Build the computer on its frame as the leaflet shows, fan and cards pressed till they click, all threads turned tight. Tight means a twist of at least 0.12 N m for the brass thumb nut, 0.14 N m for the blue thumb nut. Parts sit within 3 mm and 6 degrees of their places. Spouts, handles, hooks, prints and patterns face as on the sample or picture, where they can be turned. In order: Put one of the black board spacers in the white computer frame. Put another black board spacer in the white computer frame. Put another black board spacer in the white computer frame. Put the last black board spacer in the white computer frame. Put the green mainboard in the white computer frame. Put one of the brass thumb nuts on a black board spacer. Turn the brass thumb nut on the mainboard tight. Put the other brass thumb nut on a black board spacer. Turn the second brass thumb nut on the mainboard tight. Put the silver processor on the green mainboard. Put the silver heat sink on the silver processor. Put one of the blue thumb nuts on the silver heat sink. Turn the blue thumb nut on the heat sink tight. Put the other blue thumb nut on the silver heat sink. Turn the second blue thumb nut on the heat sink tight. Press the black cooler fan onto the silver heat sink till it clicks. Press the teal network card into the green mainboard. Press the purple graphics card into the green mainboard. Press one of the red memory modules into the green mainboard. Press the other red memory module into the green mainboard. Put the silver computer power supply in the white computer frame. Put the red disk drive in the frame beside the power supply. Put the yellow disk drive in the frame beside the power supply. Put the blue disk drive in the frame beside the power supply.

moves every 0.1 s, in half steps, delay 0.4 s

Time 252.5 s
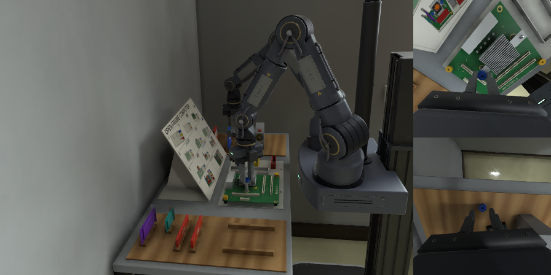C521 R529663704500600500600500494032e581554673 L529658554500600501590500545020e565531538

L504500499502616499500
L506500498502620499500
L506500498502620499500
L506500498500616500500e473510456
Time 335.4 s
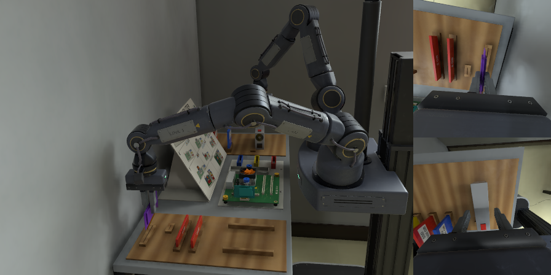C521 R558645677500600500599500484056e597528644 L452651500500600501401499511009e527569488

L593478557500448500500
L593478555500448500500
L591478556502446499500
L591478556502448499500
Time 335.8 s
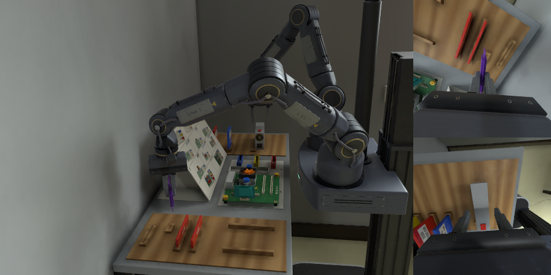C521 R558645677500600500599500484056e597528644 L468644511499600500402499479009e537553489

L593480555499448498500
L593482557499448498500
L593486557502446499500
L591494556502446499500
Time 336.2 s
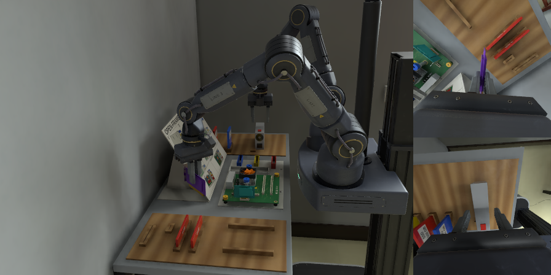C521 R558645678500600500599500484056e597528644 L487639523498600500417499444009e549541492

L588504555500448500500
L576516544499456498500
L560526535500466500500
L544538525502474499500
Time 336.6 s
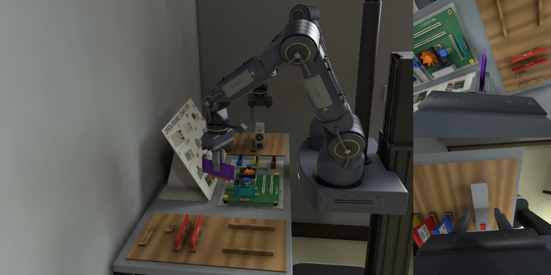C521 R558646678500600500599500484056e597528644 L506636535499600500443499418009e559533496

L531546517502482499500
L518554511500490500500
L508554504500496500500
L504546501
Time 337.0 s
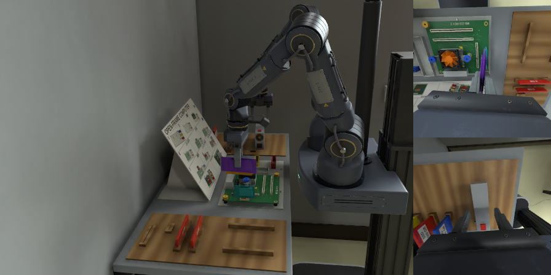C521 R558646678500600500599500484056e597528644 L522639544499600499472499404009e563530500

L501532497
L501520497
L502510499
hold
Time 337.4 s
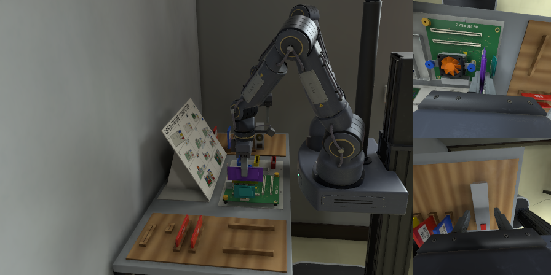C521 R558646678500600500599500484056e597528644 L526650547499600499481499402009e557532506

hold
hold
hold
hold
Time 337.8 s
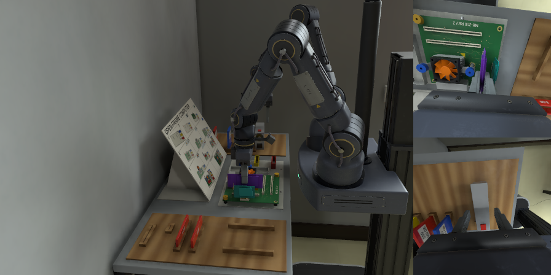C521 R558646678500600500599500484056e597528644 L526655547499600500481500402009e553534508

L501500497
hold
hold
L501498497
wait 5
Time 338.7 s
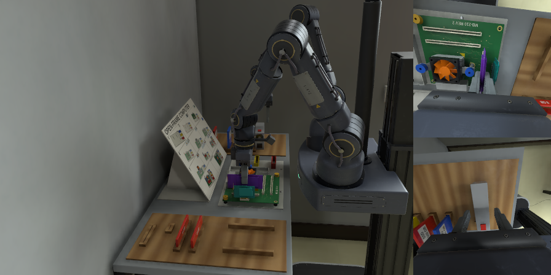C521 R558646678500600500599500484056e597528644 L526656547499600500481500402009e553534508

L502504499
L502512499
L501518497
L501518497
L502516499503500501500
L502518499
L502524499
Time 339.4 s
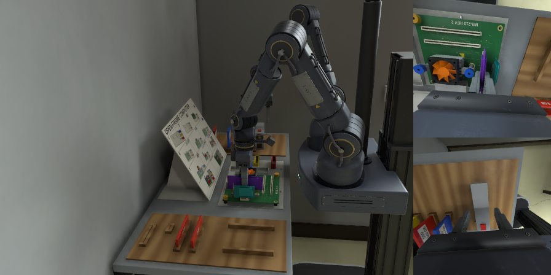C521 R558646678500600500599500484056e597528644 L526657547499600500481500402009e552535509

L500528500
L500528500
L502524499
hold
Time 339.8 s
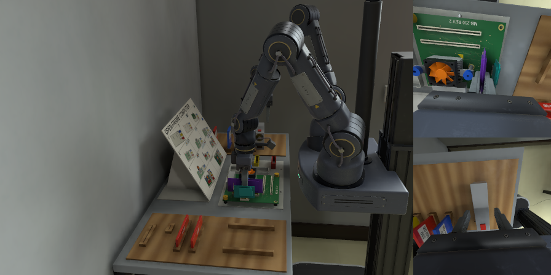C521 R558645678500600500599500484056e597528644 L526660547498600500481500402009e551535510

hold
L502514499
L502506499
L502500499
L502496499
hold
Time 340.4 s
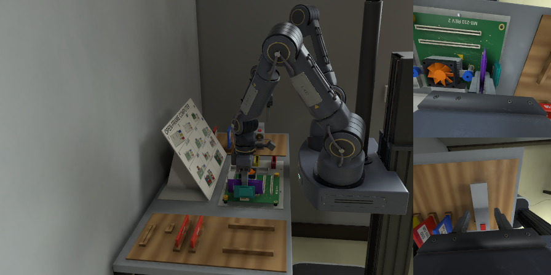C521 R558646678500600500599500484056e597528644 L526660547498600500481500402009e550536511

hold
hold
L502498499500500500510
L502498499500500500506
hold
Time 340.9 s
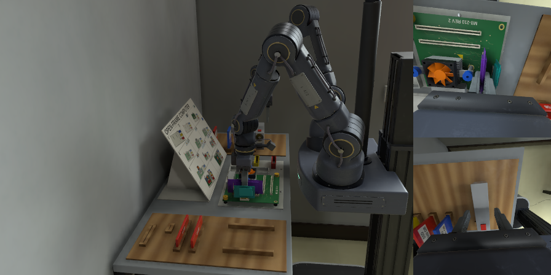C521 R558645678500600500599500484056e597528644 L526660547498600501481500402009e550536511

hold
hold
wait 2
L502490499
L502476499
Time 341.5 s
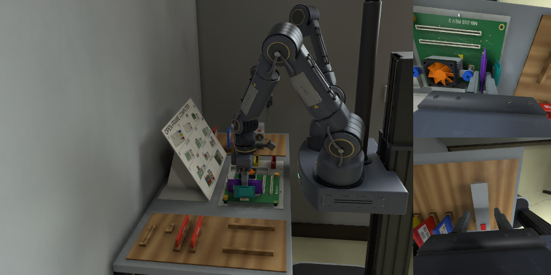C521 R558645678500600500599500484056e597528644 L526660547498600500481500402015e550536511

L501460497500502500500
L501450497
L495452491500508500500
L488460483500514500505
L476472466499526498500
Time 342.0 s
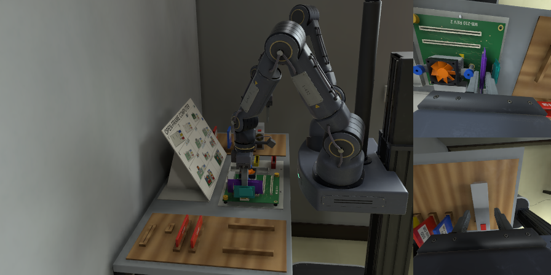C521 R558646678500600500599500484056e597528644 L526657547498600500481500402015e552535509

L467480452499538498500
L453490436500554500500
L443496424500564500500
L438500417500568500500
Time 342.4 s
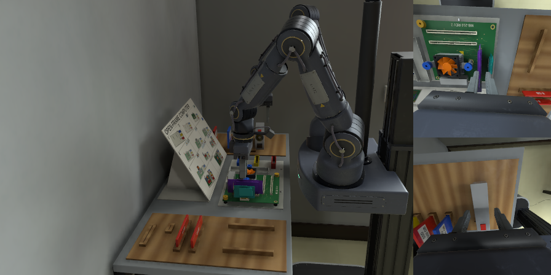C521 R558646678500600500599500484056e597528644 L524648544499600501474500404015e558532504

L438500415500570500500
L440500417500570500500e485526456
L438500417498570501500e482528458
L439500419498570501500
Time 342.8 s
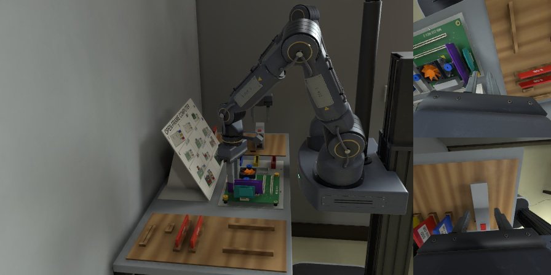C521 R558645678500600500599500484056e597528644 L514646531500600501439500421020e559533495

L439500419498570501500
L440502421500568500500
L446506427501562502500
L457514443501548502500
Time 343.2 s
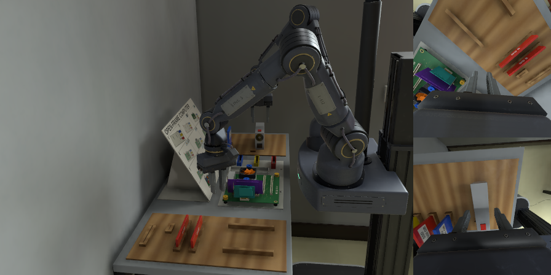C521 R558645678500600500599500484056e597528644 L501646514500600500408501460020e556538486

L468520456499538503500
L481530475498524501500
L491538486498512501500
L498538494500504500500
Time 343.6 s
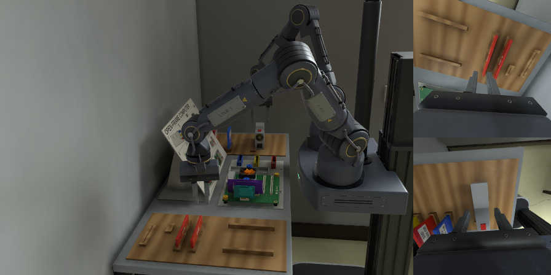C521 R558645677500600500599500484056e597528644 L489647498500600501400500505020e552545479

L502530499
L503520501
L502512499
hold
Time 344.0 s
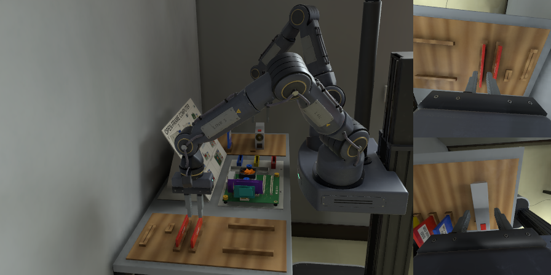C521 R558645677500600500599500484056e597528644 L485654493501600500402501520020e547551476

hold
hold
hold
L501498502
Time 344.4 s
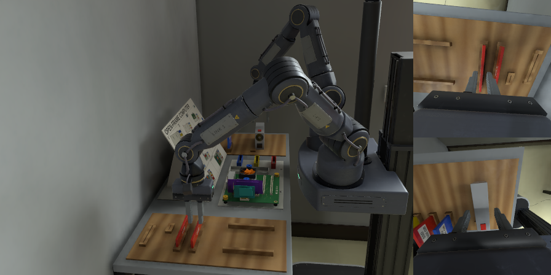C521 R558645677500600500599500484056e597528644 L485659493501600500402501520020e545553476

hold
hold
L503498501
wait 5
L502506499
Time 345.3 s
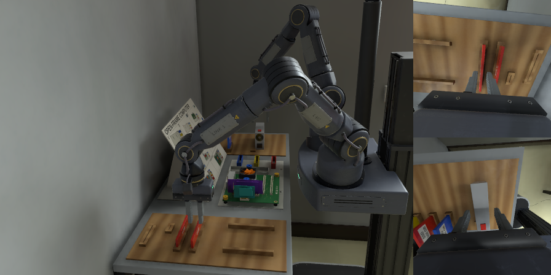C521 R558645677500600500599500484056e597528644 L485658493501600500402501520020e545553476

L504516499501500502500
L504528499
L502534499
L503530501
L503522501
L503512501
L500508500
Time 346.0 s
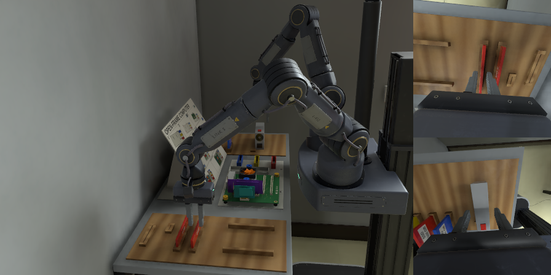C521 R558645677500600500599500484056e597528644 L485662493500600500402500520020e544554475

hold
L502500499
L502498499500500500480
hold
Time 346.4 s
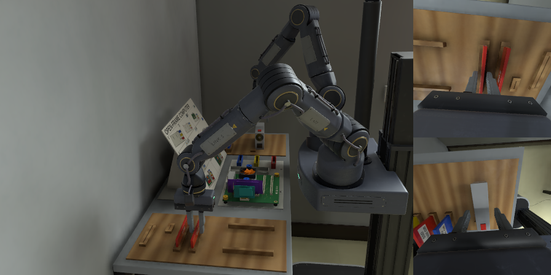C521 R558645677500600500599500484056e597528644 L485667493500600500402500520020e542557475

hold
hold
hold
hold
hold
